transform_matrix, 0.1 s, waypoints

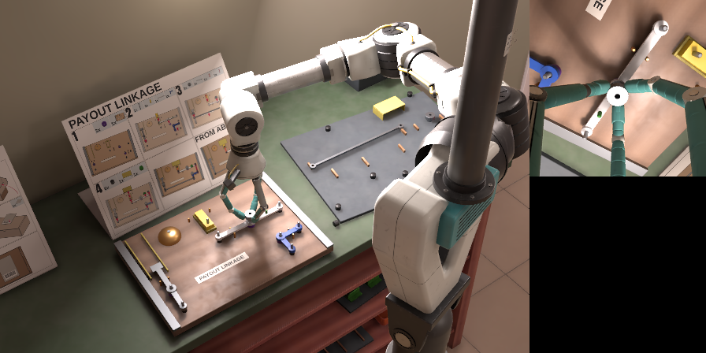R 510 -97 60, 0 1 -100, 97 -24 0, 19, tips 0 -16 199, 13 7 199, -14 9 199. Base. Camera -371 800 1395, 49 -53 -70, -76 -65 -4
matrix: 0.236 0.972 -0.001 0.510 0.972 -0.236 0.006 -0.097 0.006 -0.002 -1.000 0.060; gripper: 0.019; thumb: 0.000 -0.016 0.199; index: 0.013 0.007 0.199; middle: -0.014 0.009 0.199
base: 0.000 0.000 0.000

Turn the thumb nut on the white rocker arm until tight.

matrix: 0.644 0.765 -0.002 0.511 0.765 -0.644 -0.001 -0.098 -0.002 -0.001 -1.000 0.060; gripper: 0.005; thumb: 0.000 -0.006 0.196; index: 0.002 0.002 0.195; middle: -0.002 0.000 0.195
base: 0.000 -0.001 0.000
